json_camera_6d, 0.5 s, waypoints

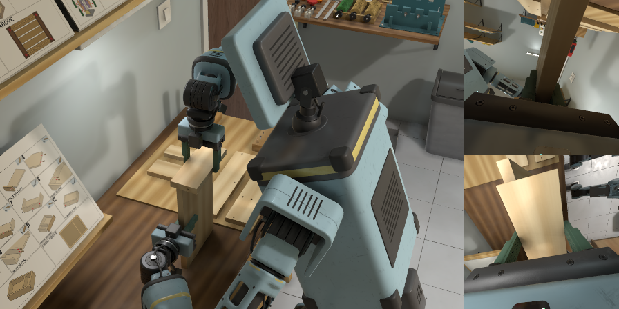R -81 23 1603, -2 81 58, 92 24 -30, 75. L -119 178 1692, 38 -55 74, -92 -23 31, 18. Base. Camera 1281, 0 -81 -58
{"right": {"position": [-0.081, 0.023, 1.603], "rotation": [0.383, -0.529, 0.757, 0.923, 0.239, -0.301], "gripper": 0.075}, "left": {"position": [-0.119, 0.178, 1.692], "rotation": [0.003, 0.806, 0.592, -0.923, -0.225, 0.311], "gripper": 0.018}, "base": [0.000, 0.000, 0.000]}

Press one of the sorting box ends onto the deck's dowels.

{"right": {"position": [-0.080, 0.021, 1.601], "rotation": [0.382, -0.532, 0.756, 0.924, 0.226, -0.308], "gripper": 0.065}, "left": {"position": [-0.118, 0.178, 1.692], "rotation": [0.002, 0.808, 0.589, -0.923, -0.225, 0.313], "gripper": 0.000}, "base": [0.000, 0.000, 0.000]}
